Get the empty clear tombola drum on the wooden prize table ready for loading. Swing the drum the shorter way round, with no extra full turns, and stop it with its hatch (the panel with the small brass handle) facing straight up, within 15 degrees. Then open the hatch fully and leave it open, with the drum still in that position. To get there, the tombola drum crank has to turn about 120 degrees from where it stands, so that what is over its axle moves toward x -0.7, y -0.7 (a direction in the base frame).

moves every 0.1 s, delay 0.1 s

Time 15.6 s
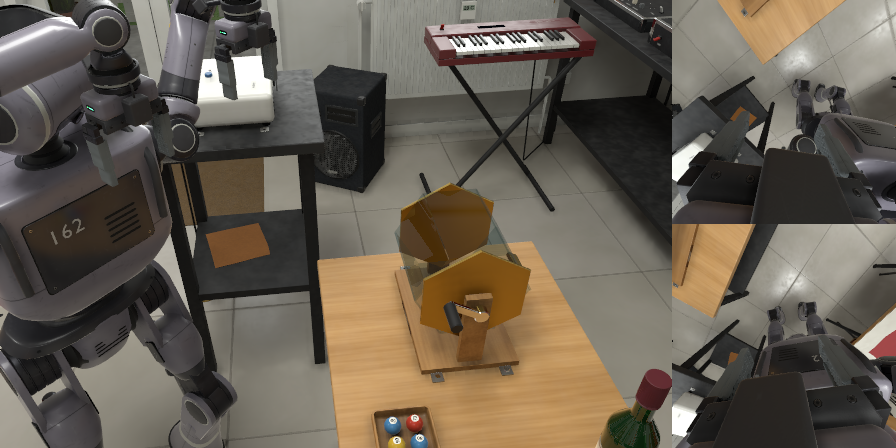C538 R421620440501600500438501422094e361584404 L456619505501600499438500422094e422595562

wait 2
L502500501498498500500
L505500503496495499500
L509499505494492498500
L513499507491489498500e503513513
L517499508488485498500e506518517
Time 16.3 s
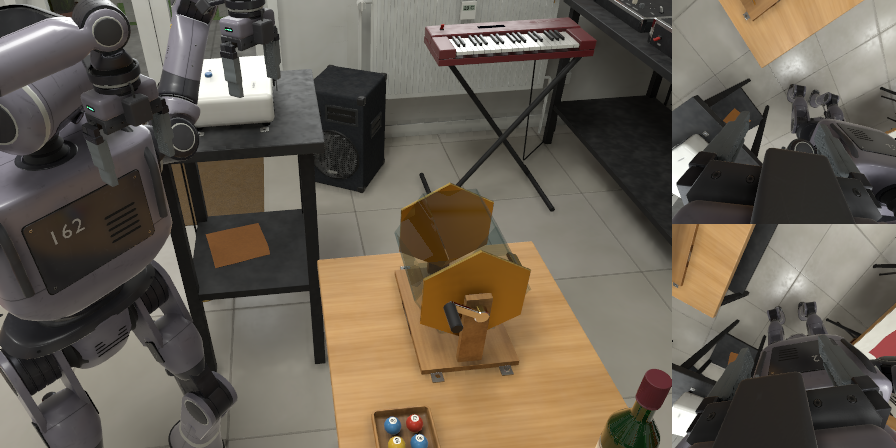C538 R421620440501600500438501422094e361584404 L458619507503600493445496417094e422596564

L520499510486483498500e506521519
L523500511484480499500e507525520
L526501511482478500500e509529520
L531502511479476502500e512533520
L534503509478475504500e515536519
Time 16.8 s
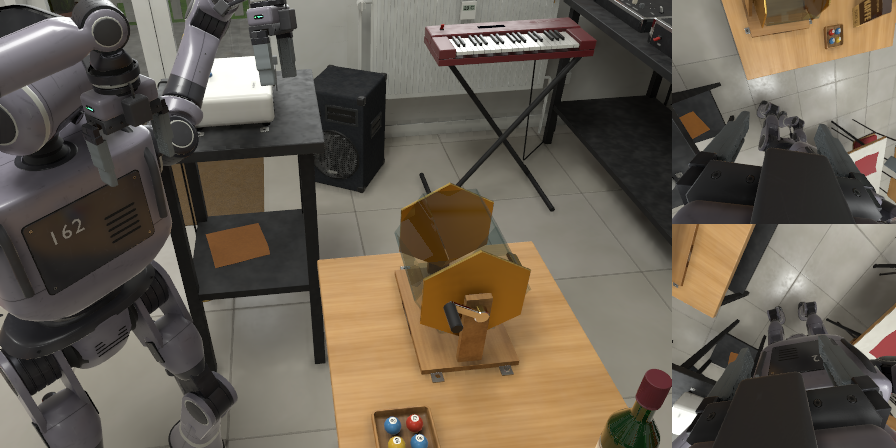C538 R421620440501600500438501422094e361585404 L469619512511595470472474408094e425608574

L536504506477475506500e518538515
L538504502476475508500e522541511
L540505498475475510500e525543507
L541504491474477512500e528540501
L541503483474479514500e531538495
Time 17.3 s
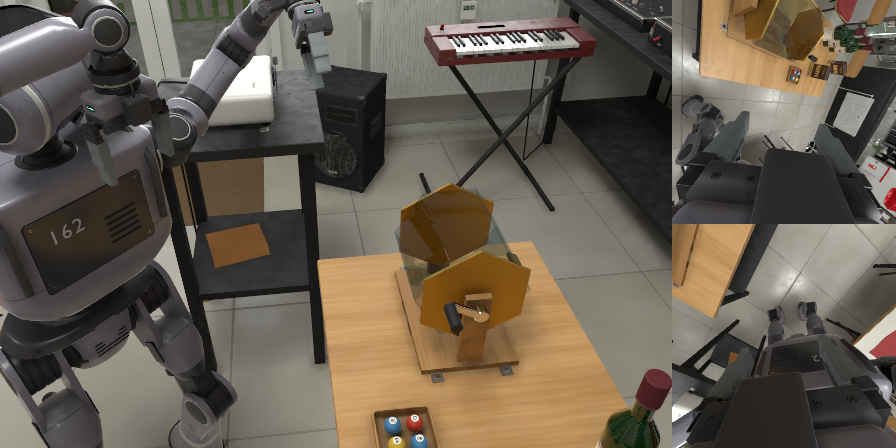C538 R421620440501600500438501422094e361584404 L490620515524573436522431431094e435629582

L541500475475480516500e535535488
L539496466476482518500e539530481
L535492456477485518500e540523475
L530489447480488519500e539517467
Re500499501 L526494440485490520500e539509462
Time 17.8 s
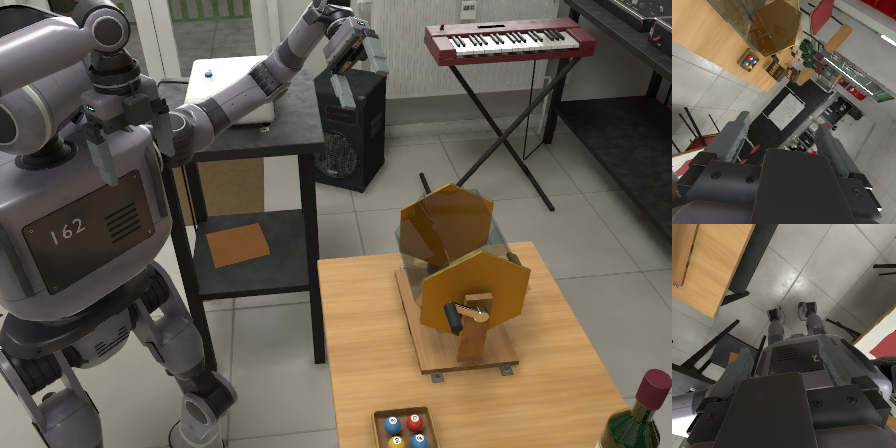C538 R421620440501600500438501422094e361585404 L511618499529546416560423478094e455646575

L521506434493492520500e535501459
L514520429502493520500e531495455
L508532428509494518500e528490453
L503535431513494515500e524486451
L498534436515492511500e518483453
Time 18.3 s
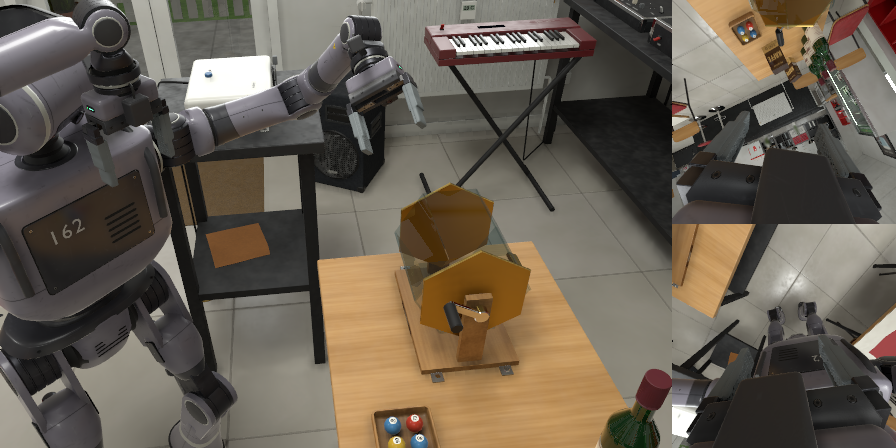C538 R421620440501600500438501422094e361584404 L521626463523553418586449490094e474646552

L495531442516491507500e513480454
L494527448516490503500e508478456
L494522455515488500500e504477457
L495518463514488496500e500477461
L496513469513488494500e497477463
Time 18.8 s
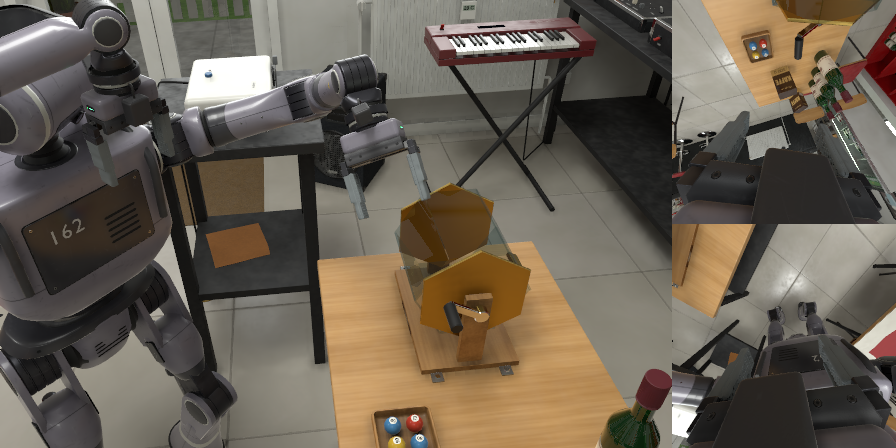C538 R421620440501600500438501422094e361584404 L519640434529575440592460494094e481636528

L498507475511488492500e494477468
L499503479509489491500e492478471
L500500483506490490500e492482476
L501498486505491490500e491483479
L501496489504492491500e491485482
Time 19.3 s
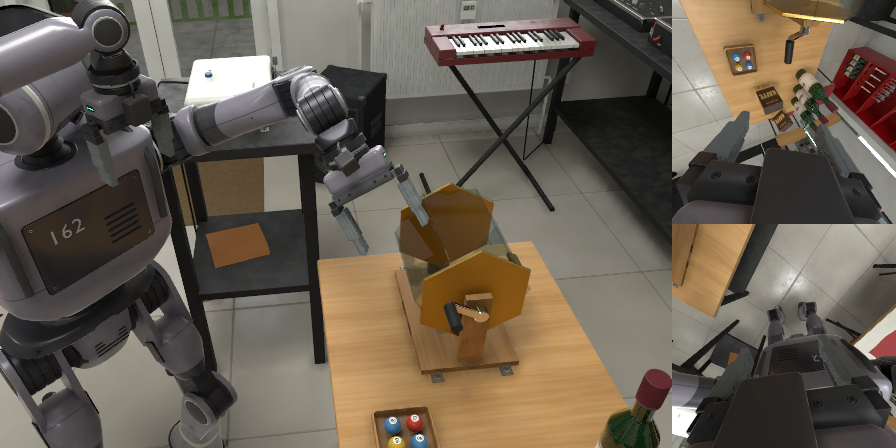C538 R421620440501600500438501422094e361584404 L518643422549578462585448504094e479624511

L501495492503493492500e492488485
L501496495502495494500e494491489
L501497497501497496500
L500498498501498498500
L500499499
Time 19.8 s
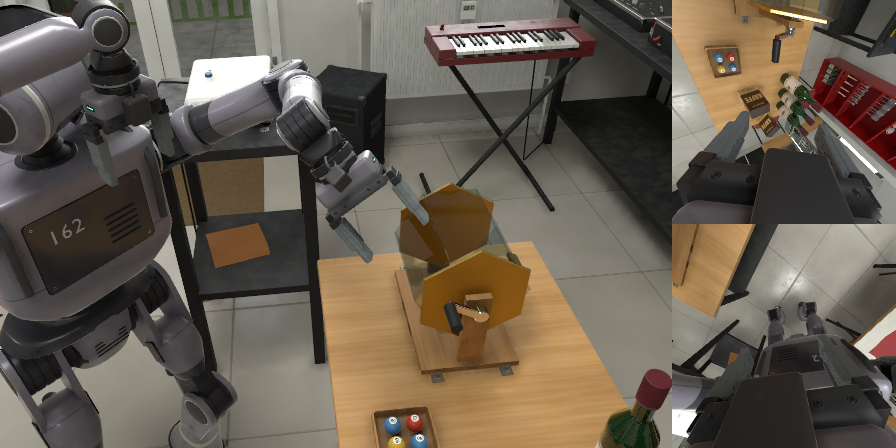C538 R421620440501600500438501422094e361584404 L519642419561574471579439509094e475618504

hold
hold
R500501500 L500501500
R500505500e501505499 L500505500e500505502
R500513500e501513499 L500513500e500513501
R500521500e500520499 L501521500e500520501
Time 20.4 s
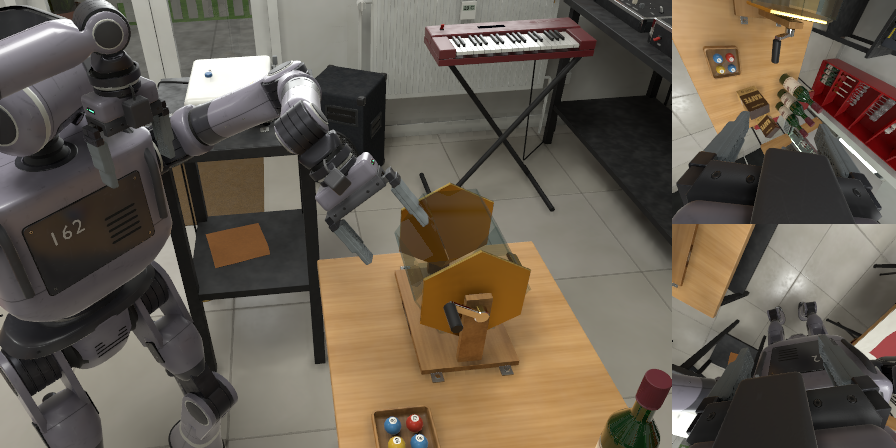C538 R421622440501600500438501422094e361585404 L519643418561574471578439509094e475619503

R500526500e500522498 L500527500e501523502
R500525500e500522499 L500525500e501523502
R500522500e500521500 L500522500e500522501
R500521500e500521500 L500521500e500521501
R500521500e500521500 L499521500e500521501
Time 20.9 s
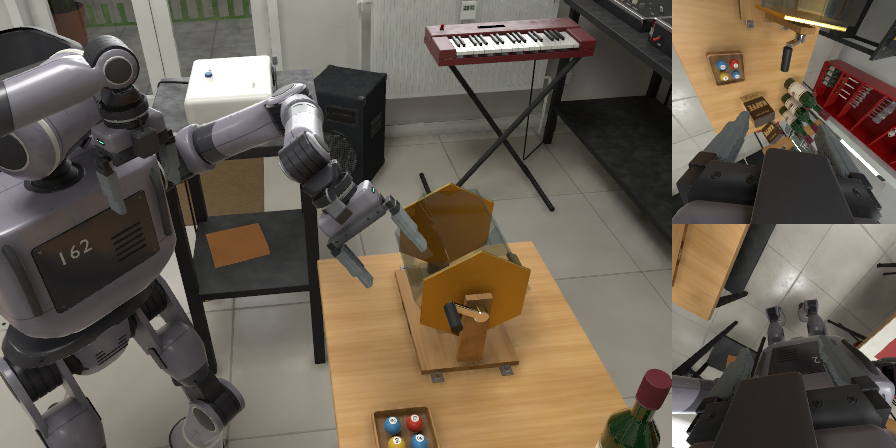C538 R421634440501600500438501422094e361596403 L519656419561574471578439509094e475630504

R500519500e500521501 L500519500e500520500
R500514500e500521503 L500514500e499518499
R500507500
hold
hold
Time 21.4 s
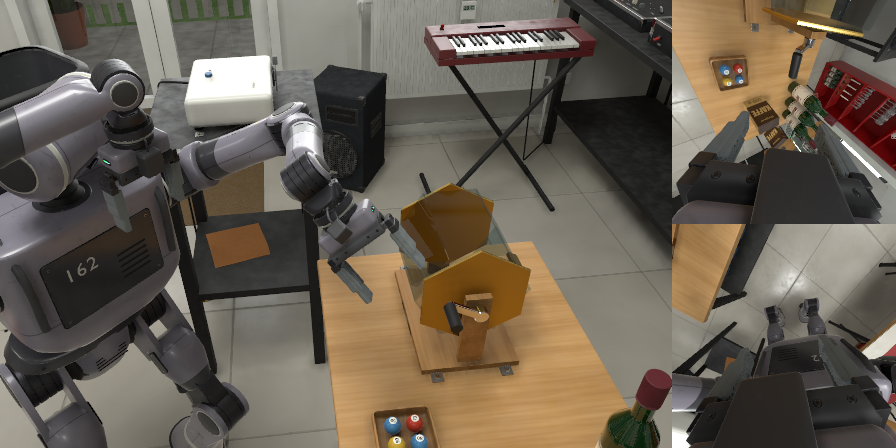C538 R421641440501600500438501422094e361606404 L519663418561574471578439509094e475639503

hold
hold
L510510502500500502460
L520520505501499504460
L528530506502498505460
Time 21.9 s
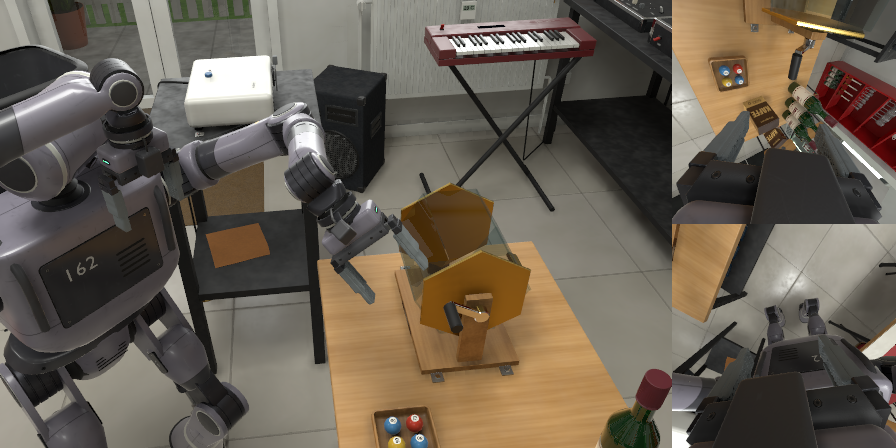C538 R421641440501600500438501422094e361606404 L521665419560575472579440509094e475640503

L531533506503498506500
L532535505503498506500
L531536504502498506479
L530537503502498506500
L528536501502499506500
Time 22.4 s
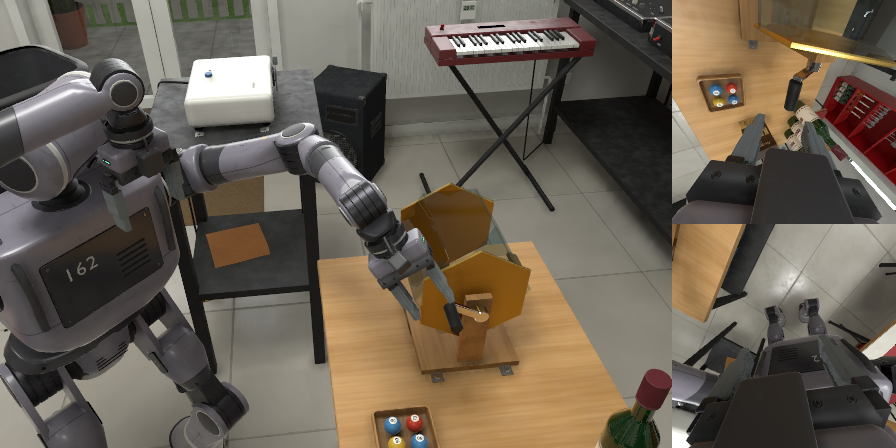C538 R421641440501600500438501422094e361606404 L538683422552582477585449510054e478649500

L523531499502499504500
L517525497
L512517497500500500500
L508511498
L504506499
